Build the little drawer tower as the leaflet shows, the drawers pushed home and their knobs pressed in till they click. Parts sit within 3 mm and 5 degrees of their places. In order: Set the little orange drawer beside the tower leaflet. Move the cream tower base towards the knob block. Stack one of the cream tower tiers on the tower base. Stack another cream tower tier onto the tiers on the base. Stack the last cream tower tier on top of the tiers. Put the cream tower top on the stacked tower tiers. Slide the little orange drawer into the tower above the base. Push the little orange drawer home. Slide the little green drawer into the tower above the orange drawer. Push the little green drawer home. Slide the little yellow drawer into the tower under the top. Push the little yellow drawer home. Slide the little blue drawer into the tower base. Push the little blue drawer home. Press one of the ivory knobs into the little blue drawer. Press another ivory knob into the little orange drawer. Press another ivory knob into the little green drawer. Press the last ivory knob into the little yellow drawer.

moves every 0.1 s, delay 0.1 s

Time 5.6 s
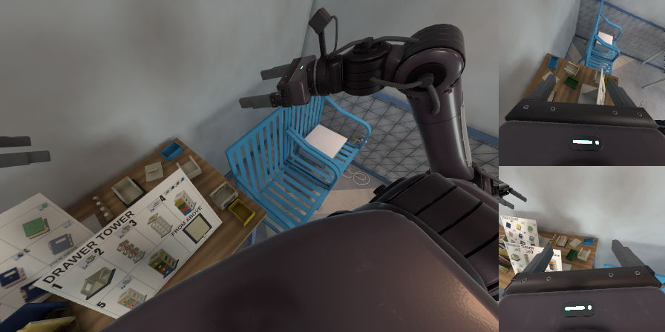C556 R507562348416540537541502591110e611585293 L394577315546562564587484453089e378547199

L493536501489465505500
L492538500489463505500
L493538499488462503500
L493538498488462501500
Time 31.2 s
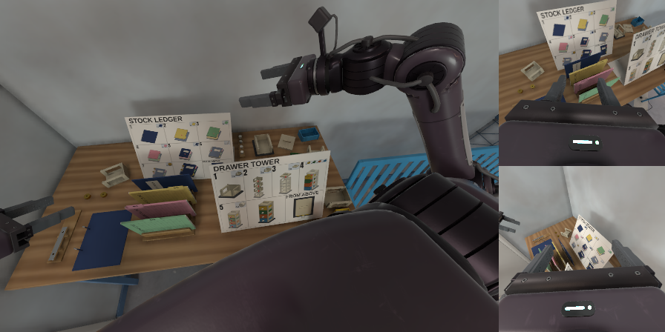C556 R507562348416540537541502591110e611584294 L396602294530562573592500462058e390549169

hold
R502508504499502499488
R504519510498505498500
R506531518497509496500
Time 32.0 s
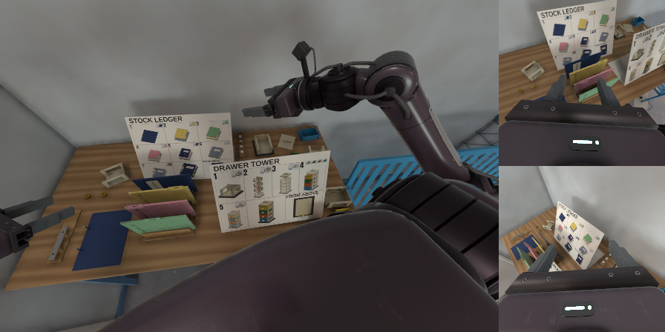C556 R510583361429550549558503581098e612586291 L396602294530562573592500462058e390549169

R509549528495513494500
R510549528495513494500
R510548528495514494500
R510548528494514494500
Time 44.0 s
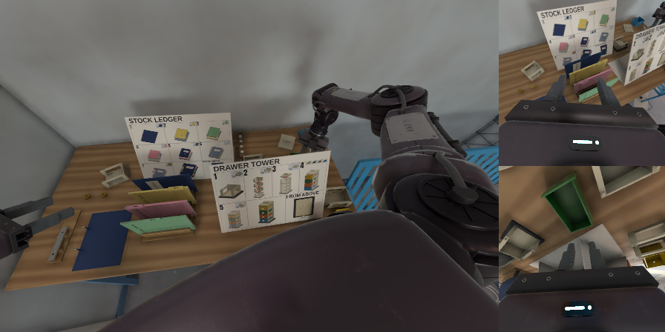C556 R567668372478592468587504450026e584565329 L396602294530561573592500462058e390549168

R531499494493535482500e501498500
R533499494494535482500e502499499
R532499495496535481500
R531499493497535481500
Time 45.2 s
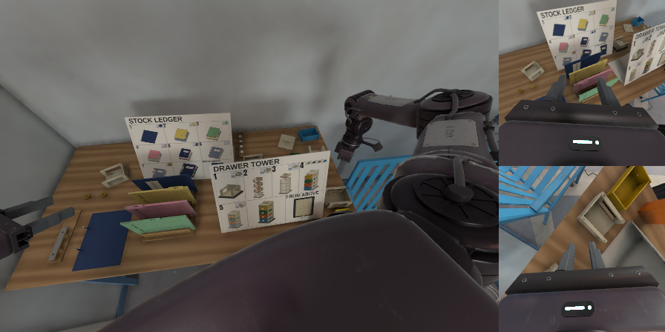C556 R603668357499595468435475428026e603560317 L396602294530562573592500462058e390549169

R516499470501537487500
R514499473501533488500
R511499477501527490500
R508499483500520493500
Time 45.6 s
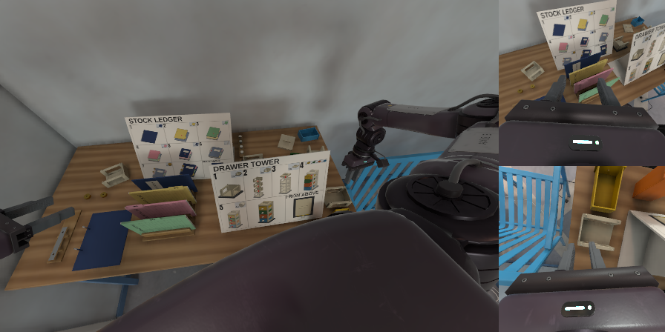C556 R610668344502595469404493472026e612556307 L396602294530561573592500462058e390549169

R505499489500513496500
R502500495500506498500
hold
hold
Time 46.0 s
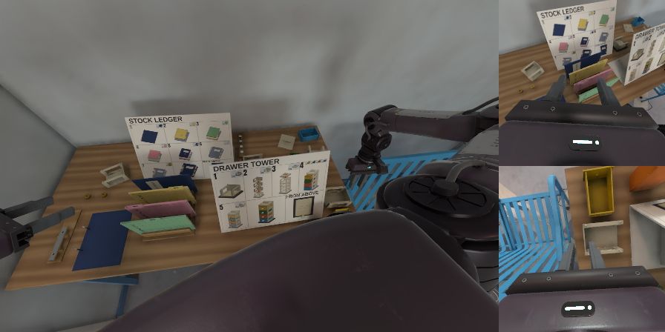C556 R612668339502595469400500493026e615554304 L396602294530562573592500462058e390549169

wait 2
R500499498
hold
R500499498
hold
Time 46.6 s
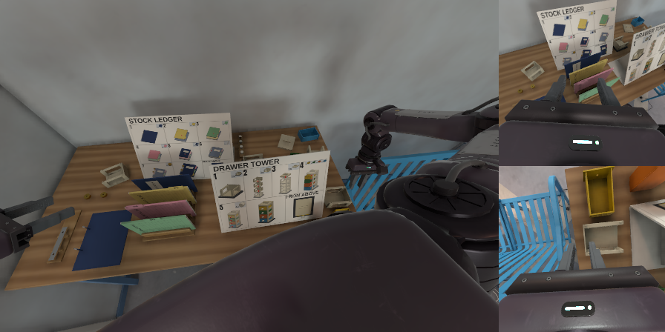C556 R612668339502595469400500493026e615554304 L396602294530562573592500462058e390549169

hold
R497507500
R494516500501499500500
R495524498
R499528496500499500500
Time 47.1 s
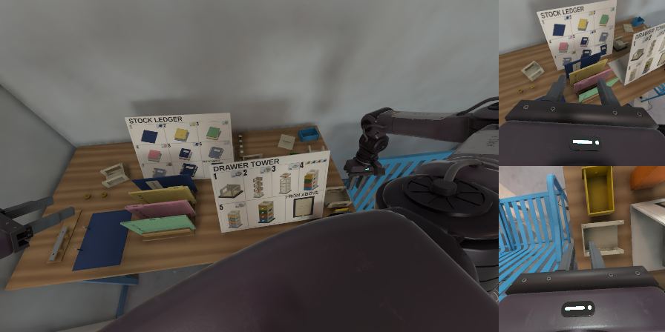C556 R612670339502595469400500493026e614556306 L396602294530562573592500462058e390549169

R500526495
R501522495
R500517496
R500512496
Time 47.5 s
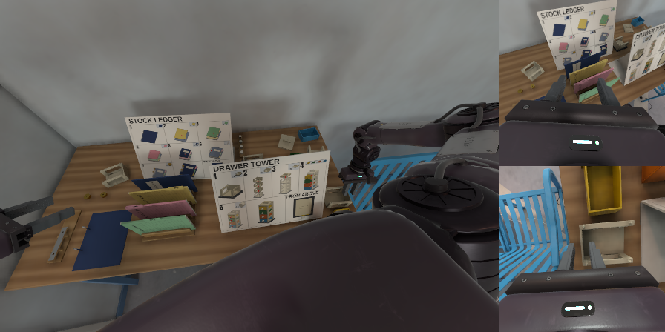C556 R611683338503595469400500492026e610561309 L396602294530562573592500462058e390549169

R500506497
hold
hold
R500499499500500500474
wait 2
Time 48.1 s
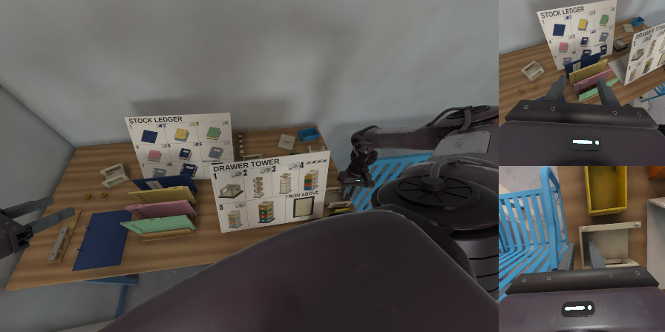C556 R611686337503595469400500492026e609563310 L396602294530562573592500462058e390549169

hold
hold
hold
hold
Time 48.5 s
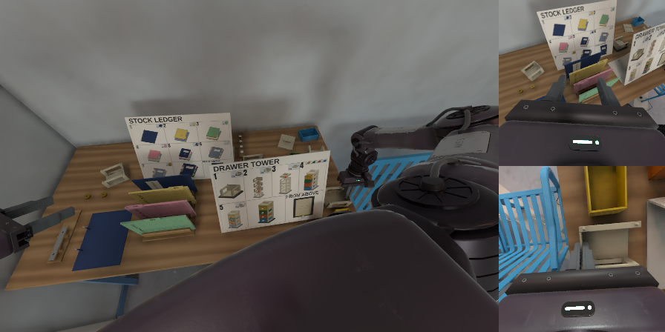C556 R611686337503595469400500492002e609563310 L396602294530562573592500462058e390549169

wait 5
R500489499
R500478500
R498470504501498502500
R495469510501495504500
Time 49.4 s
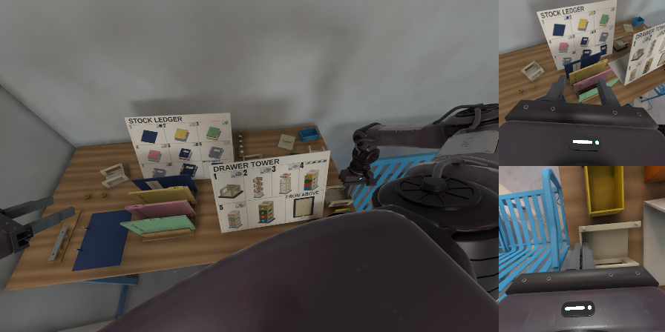C556 R611683337503595469400501492002e611560308 L396602294530562573592500462058e390549169

R490473522502489507500
R485480533503484511500
R482484540504481513500
R481485541504480513500e482505520
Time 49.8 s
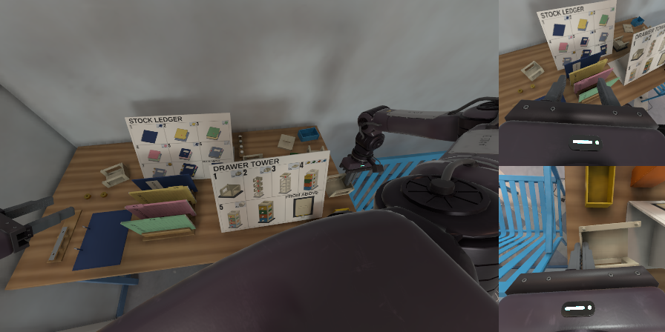C556 R607670347497596473403490476002e612557308 L396602294530561573592500462058e390549170

R480485541505480513500
R480484540506480512500
R478485535505481511500
R475485532506482510500
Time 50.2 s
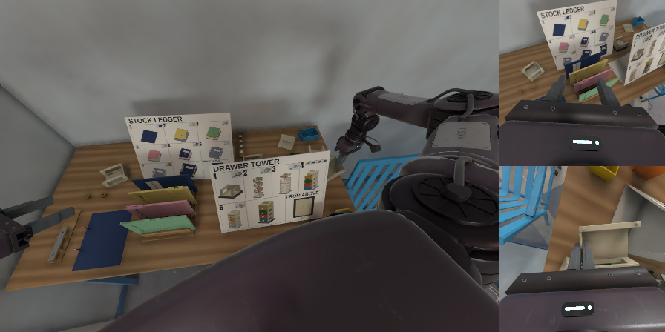C556 R600665363487596476416476451002e603560317 L396602294530562573592500462058e390549169

R473486528507483509500
R471486524507484508500
R468486520507486507500
R466487516508487506500
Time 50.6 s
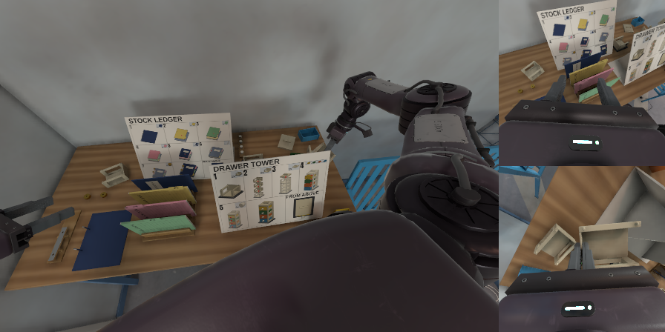C556 R587658379478596481439471426002e594560324 L396602294530562573592500462058e390549169

R462487513510487504500
R458486511510488503500
R455486510510488503500
R454486510511488503500e500493503
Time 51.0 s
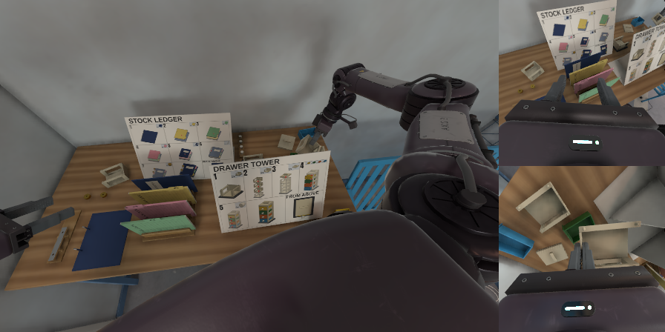C556 R571653386475596489457479412002e595558324 L396602294530562573592500462058e390549169

R454485510511487501500
R454485510510487500500
R455486510509487499500
R456487509510487498500
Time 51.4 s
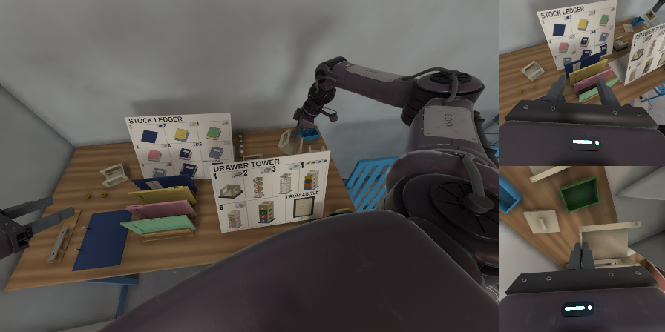C556 R551647391474597500476493403002e594555325 L396602294530562573592500462058e390549169

R459488508510487497500
R463490506509487497500
R468493503508485496500
R472496500508483496500
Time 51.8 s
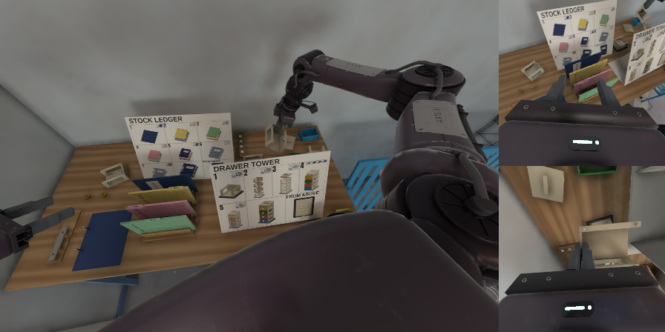C556 R533642395477597508496508400002e588554329 L396602294530562573592500462058e390549168

R477499498508482496500
R481503495509480495500
R485507491509477494500e492497504
R488509488509474494500e494497504
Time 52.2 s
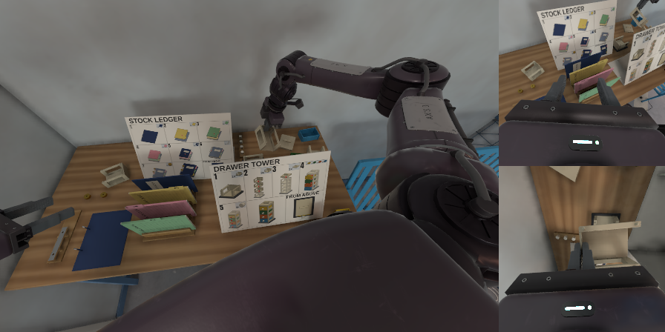C556 R522642395481597515524519405002e583554331 L396602294530561573592500462058e391549168

R490512486509470492500
R491516482510466490500
R491518481510463489500
R491518481509463488500
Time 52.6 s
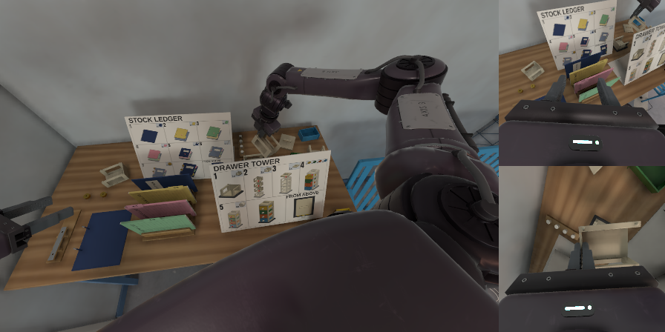C556 R516647389485597521566525429002e582552332 L396601294530561573592500462058e391549168

R490518481508463487500
R491517481508464486500e483498506
R492515483507468487500e480498506
R493513486506472488500
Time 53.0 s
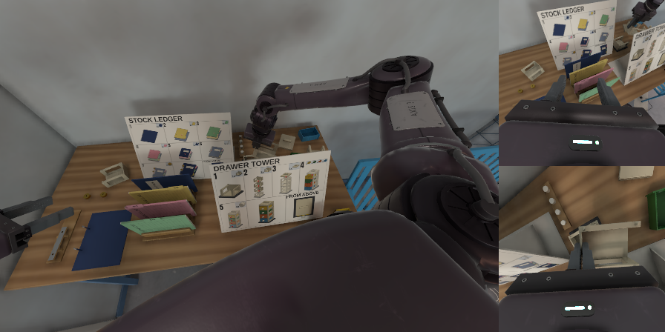C556 R512656381491596527597514480002e577553334 L396602294530561573592500462058e391549169

R496510489504480491500
R498505492502487495500
R500502496501494498500
hold
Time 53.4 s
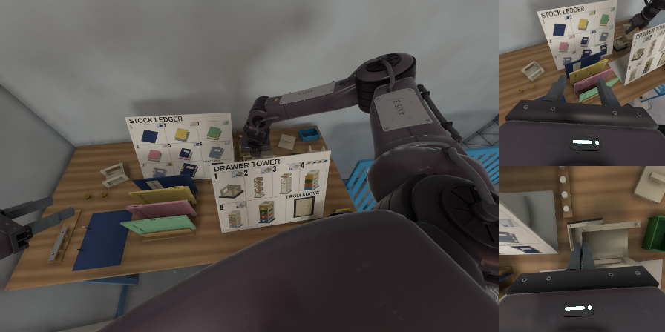C556 R509661376495595531599501513002e573553335 L396602294530561573592500462058e391549169

R501499499500500500500
hold
R499500500
R494504502
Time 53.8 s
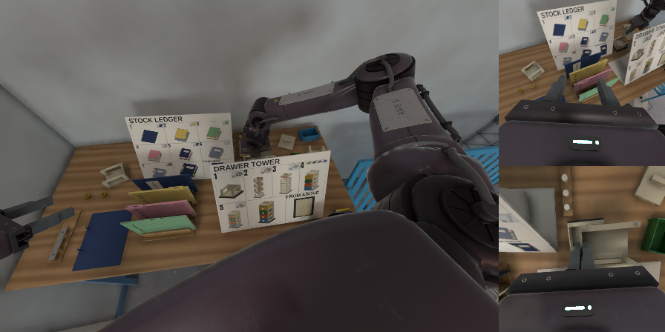C556 R509661376495595531599500514002e572553335 L396602294530561573592500462058e391549169

R487509503
R482513504
R481514505
R487513503
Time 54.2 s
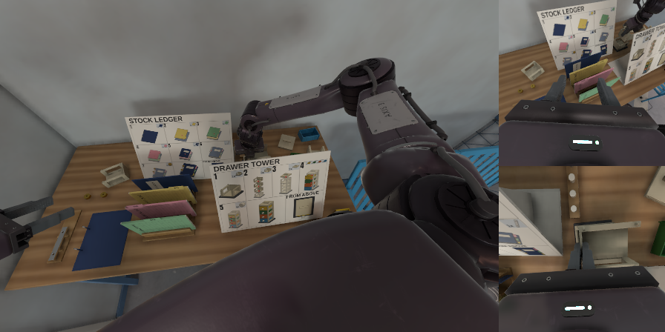C556 R503666378495595531599500514002e566556337 L396602294530561573592500462058e391549169

R495511501500499500500
R500509499
R502507499
R502506499
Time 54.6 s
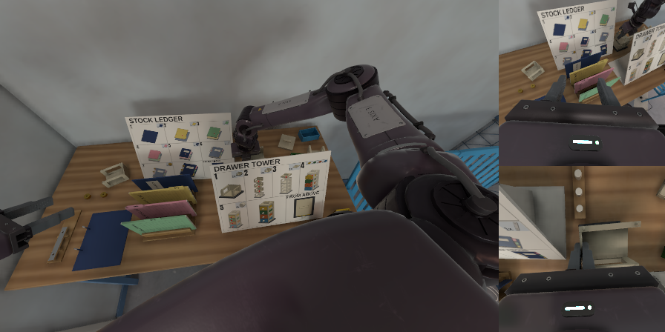C556 R500671379495595531599500515002e561559337 L396602294530561573592500462058e391549168

R501506500
R500505500
R501505499
hold
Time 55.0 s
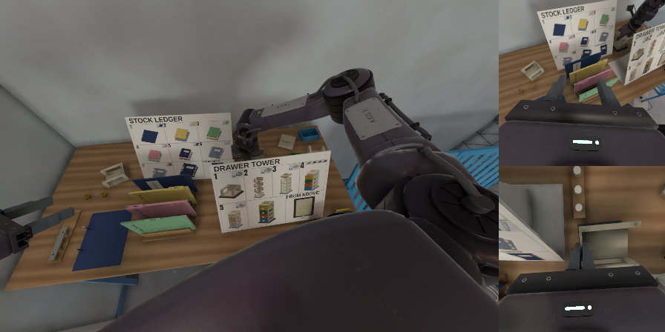C556 R500673379495595531599500515002e560561337 L396602294530561573592500462058e391549168

hold
hold
R501501499500500500520
hold
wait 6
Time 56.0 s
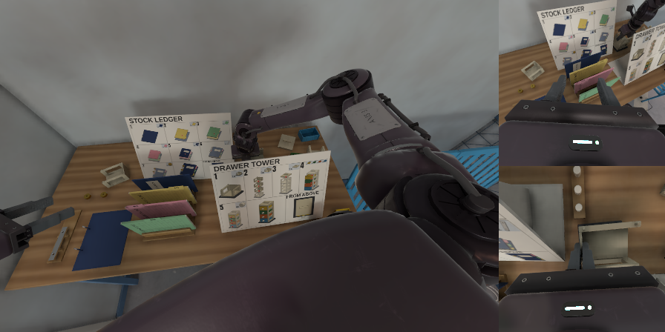C556 R500673379496595531599500515002e559561337 L396602294530561573592500462058e391549169

hold
hold
hold
hold
hold
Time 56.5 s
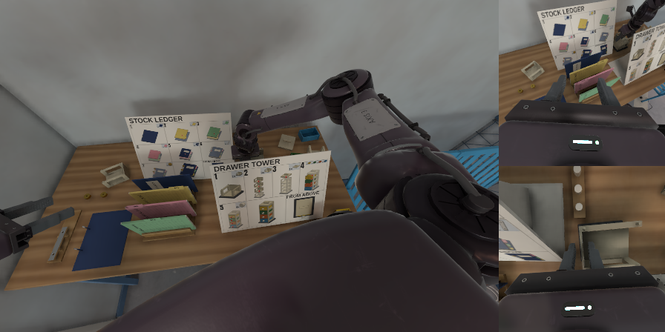C556 R500674379496595531599500515022e559562337 L396602294530561573592500462058e391549168

hold
R502500500
hold
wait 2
R502490498
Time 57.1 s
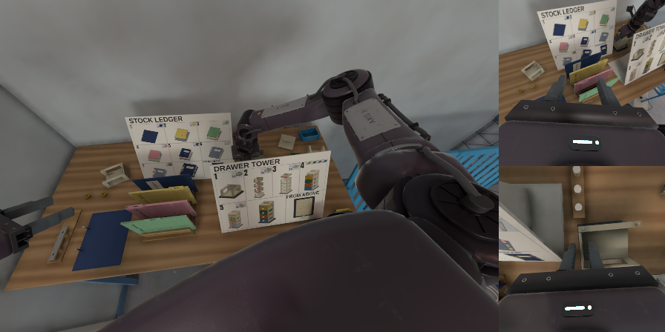C556 R500674379496595531599500515022e559562337 L396602294530561573592500462058e391549168

R502480496
R502469495e510483501
R504463495500499501500e512480500
R508465501503496502500e518480498
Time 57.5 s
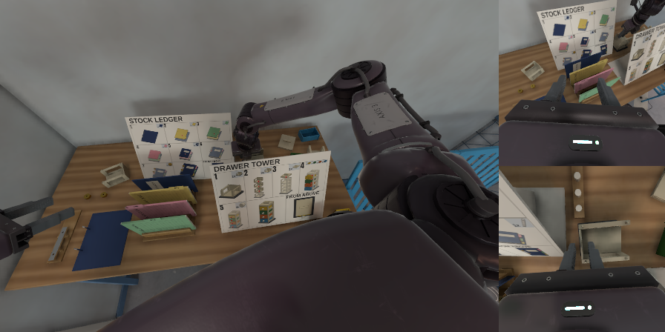C556 R501664378495595531599500515022e563557337 L396602294530561573592500462058e391549168

R514470508506491502500
R522473517508486503500
R527473522510482505500
R530475520511482505500
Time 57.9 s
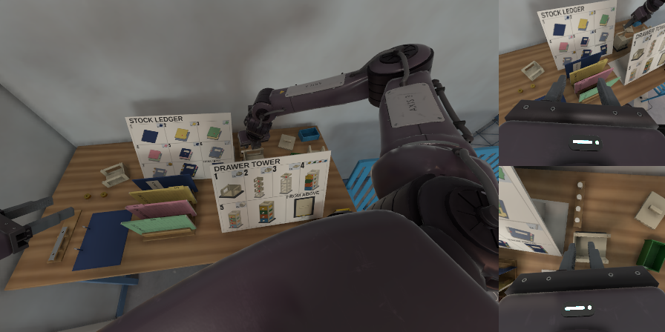C556 R508651383486591539595502531022e576549335 L396602294530561573592500462058e391549169

R529475516511483505500
R529476510510483506500e549505469
R531476505510483506500
R535476499509483507500
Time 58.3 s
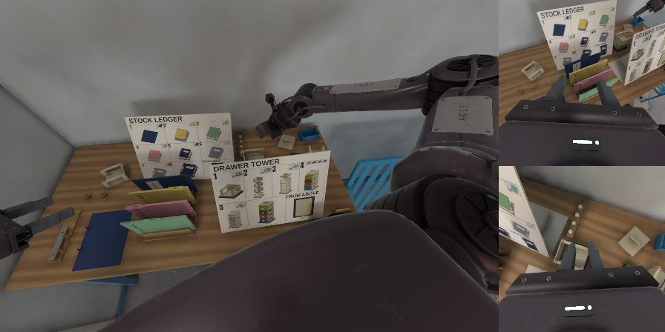C556 R520640389467582546583502555022e598548323 L396602294530561573592500462058e390549168

R536476494509483508500
R539476490509483508500
R539476487508484508500
R537478485507485507500
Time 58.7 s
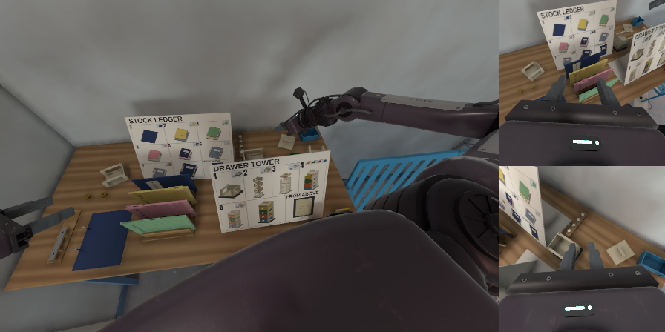C556 R536630386447571546567502574022e616551302 L396602294530561573592500462058e390549169

R533481486506486506500
R524486490504489505500
R515491493503493503500
R508496496
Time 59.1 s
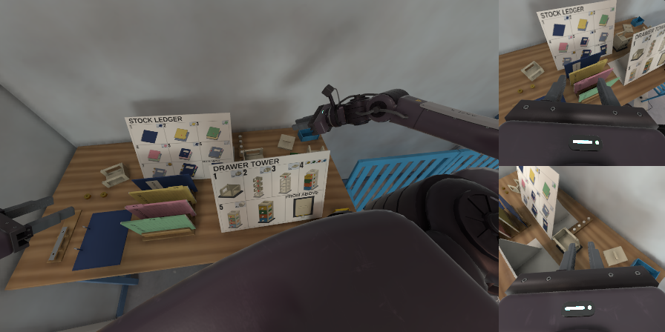C556 R548623382434563541553500585022e623554287 L396602294530561573592500462058e390549170

hold
hold
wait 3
R499500499
hold
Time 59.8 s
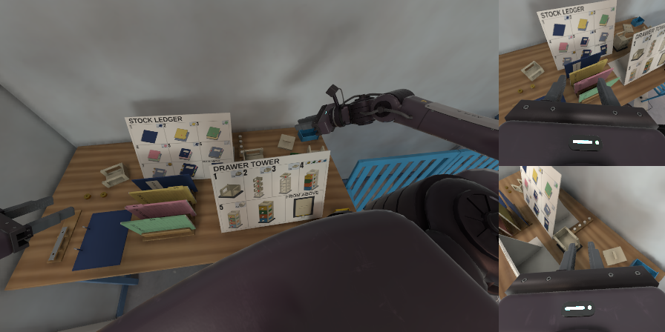C556 R550622381432562540551500586022e624554285 L396602294530562573592500462058e390549169

R499499498
hold
hold
B500500499
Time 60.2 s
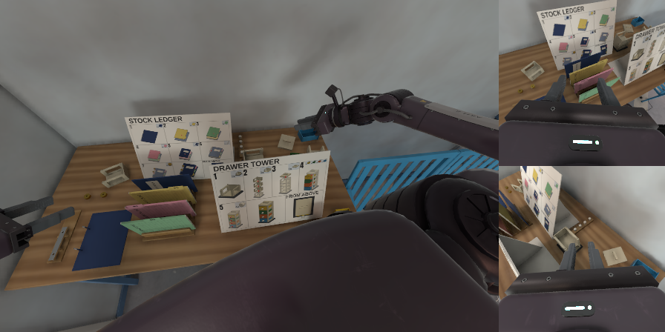C556 R550622380432562540551500586022e624554285 L396602294530562573592500462058e390549169

B502501493
B506502480
B510503466
B513504453
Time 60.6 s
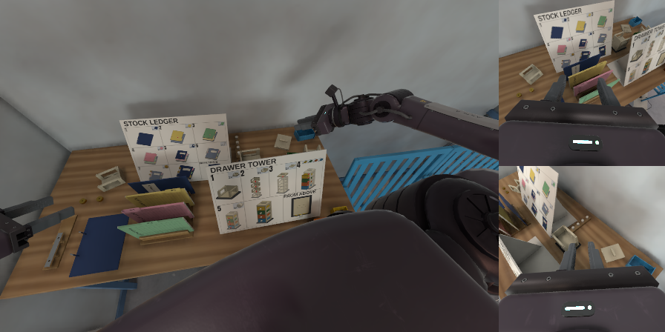C555 R550622381432562540551500586022e623554287 L396602295530561573592500462058e391549168

B516505443
B518505435
R501499499500500501500 B520506430
B520506428
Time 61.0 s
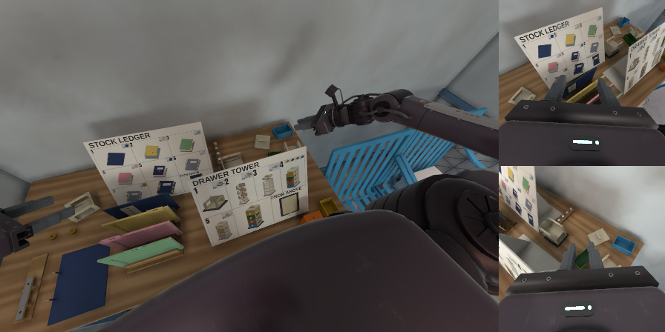C556 R550622381433562540551500586022e624554285 L396602295530561573592500462058e390549170

B520506428
B519505432
B517505439
B514504448
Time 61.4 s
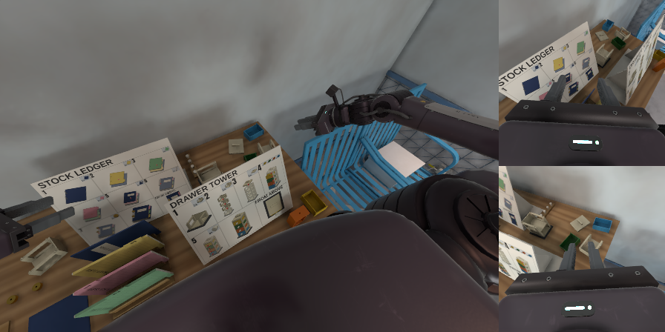C556 R550622381432562540551500586022e623554287 L396602294530562573592500462058e392549166

B511503459
B508502472
B504501487
R500499498
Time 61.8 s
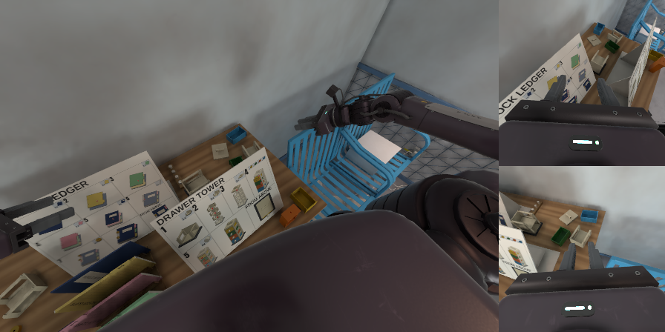C556 R550622380432562540551500586022e624554285 L396602294530562573592500462058e391549168

hold
hold
hold
hold
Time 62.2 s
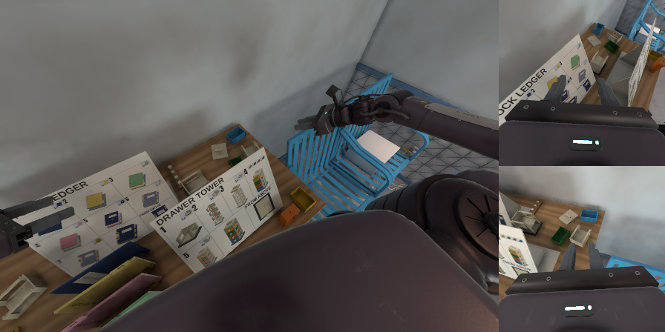C556 R550622381432561540551500586022e624554285 L396602294530561573592500462058e390549169

R500500500
R500504499e500505501 L500504499e499505501
R500511498e500512501 L500511498e499512501
R500518498e500520501 L501518498e499520501
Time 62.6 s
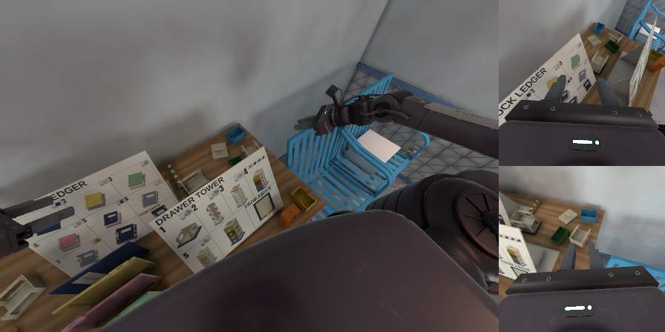C556 R550622381432562540551500586022e624552285 L396602294530562573592500462058e390547169

R500523499e499522502 L500523499e499523501
R501527499e499522503 L500528499e499523502
R500525499e499521503 L500526499e499522502
R500519499e500520501 L500520499e499520501
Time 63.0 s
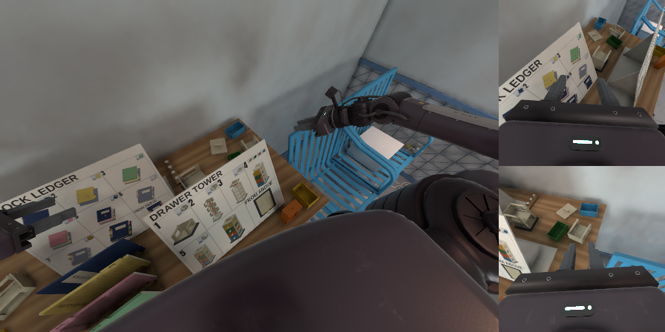C556 R550624380432562540551500586022e624552285 L396603294530562573592500462058e390547169

R500518499e500521501 L500518499e499520501
R501521498e500522501 L501521498e499522501
R500522499e499522502 L500522498e499523501
R500519499e499519502 L500519499e499520501
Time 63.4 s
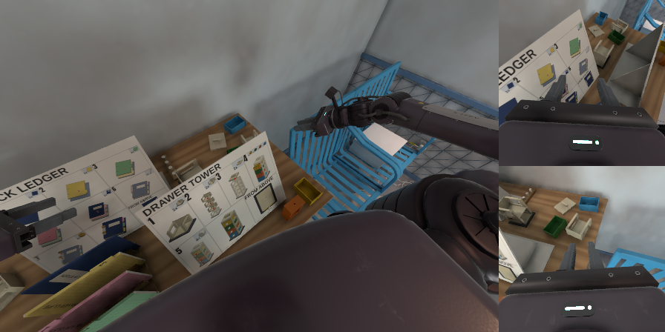C556 R550623381432562540551500586022e624553286 L396603294530562573592500462058e390548169

R500515499e500516501 L500515499e499516501
R501513499e500516500 L500513499e499516501
R501509499e500517499 L500510499e500517500
R500503499
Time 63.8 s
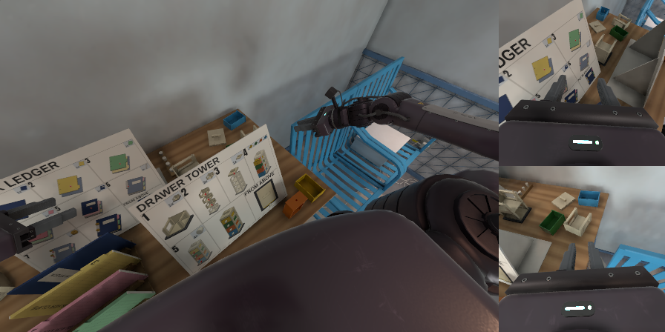C556 R550623381432562540551500586022e624553285 L396603294530562573592500462058e390548169

hold
hold
hold
hold
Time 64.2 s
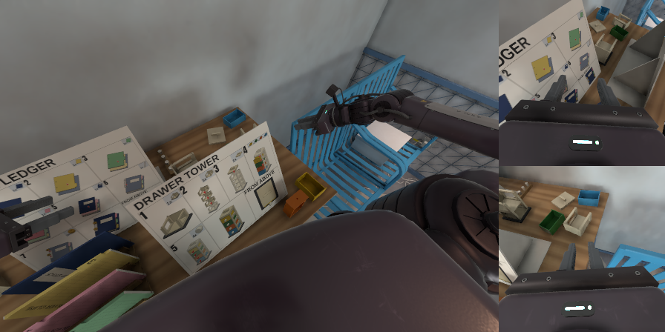C556 R550622381432562540551500586022e624553285 L396601294530561573592500462058e390549169

L493497496499503500540
L484495494498505501500
L477493493498506501500
L473493491497507501500
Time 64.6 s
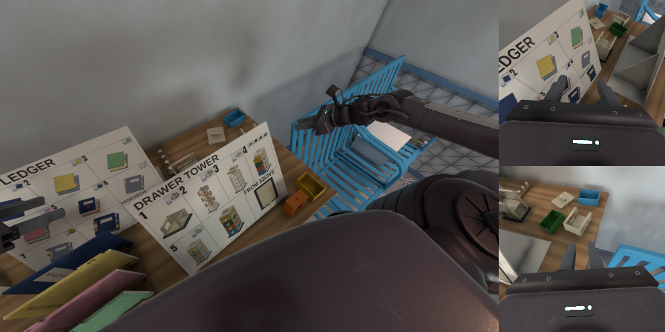C556 R550622381432562540551500586022e624553285 L391600293533563570590500457066e389549170

L471498489496503501500
L471503486496497501500
L470509482496490501500
L467515479496484501500
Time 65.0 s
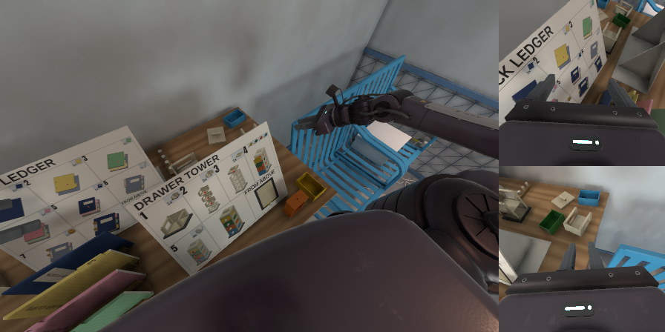C556 R550622380432562540551500586022e624553285 L378600288533567566590499457098e388548172

L465519476496479501500
L464523474495476501500e511501483
L464525473495473501500
L465525474495472501500
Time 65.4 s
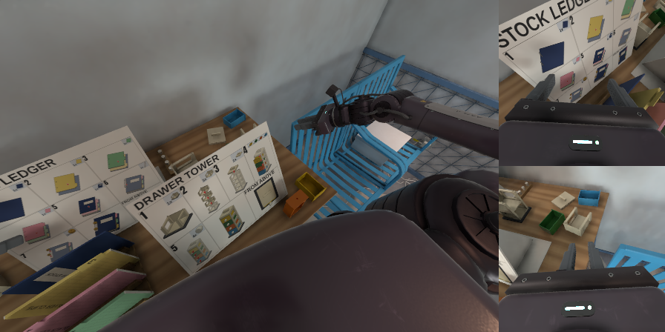C556 R550622381432562540551500586022e624553285 L365608279513572568599498483098e392548166

L466525474495471500500
L467523475495470500500
L470520478495469499500
L474516482496469498500e496505503
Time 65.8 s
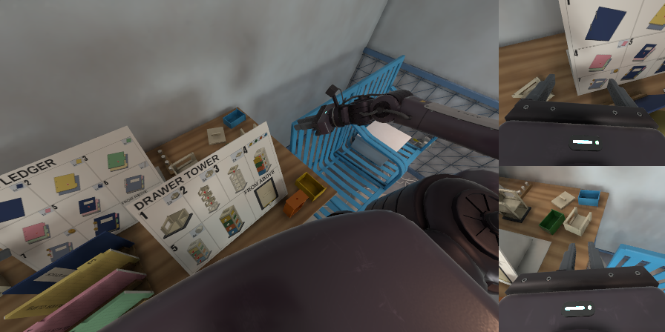C556 R550622381432562540551500586022e624553285 L348620267480578560594498533098e396547162

L478513486496469498500
L480510488495467498500
L482510490495465496500
L482509491496462495500
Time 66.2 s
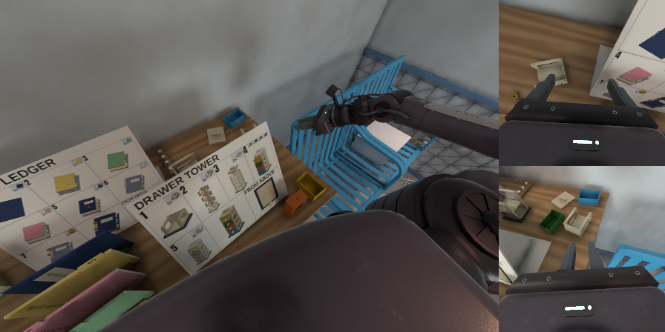C556 R550622381432562540551500586022e624553285 L338626262459582539567499574098e393549165

L483509491497461495500
L484509491498460494500
L485510491498460493500
L486509492499461493500
